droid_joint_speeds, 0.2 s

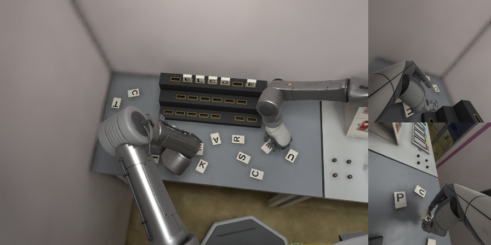R joints 78 44 -98 89 -71 85 15, 481 -145 928, -1 24 -97, -81 -57 -13, 16, tips 15 28 134, 16 73 136, 7 47 72, -11 44 64. L joints 100 36 -139 112 -155 83 53, 659 277 994, 88 -22 -43, -22 -97 6, 20, tips 14 -25 134, 17 -76 136, 7 -47 78, -11 -43 70. Torso joints 814. Base. Camera 198 185 2088, 35 -1 -94, -19 -98 -6

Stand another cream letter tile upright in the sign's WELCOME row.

[0.64, -0.46, -0.13, -0.22, -0.44, 0.33, 0.33, 1.00, 0.005, 0.020, -0.005, 0.006, -0.020, -0.005, 0.000, 0.000, -0.009, 0.000, 0.003, -0.009, -0.23, 0.82, 0.18, 0.28, -0.26, -0.17, -0.72, 0.80, 0.000, 0.000, 0.000, 0.000, 0.000, 0.000, 0.000, 0.000, 0.000, 0.000, 0.000, 0.005, -0.002, 0.000, 0.000, 0.00]
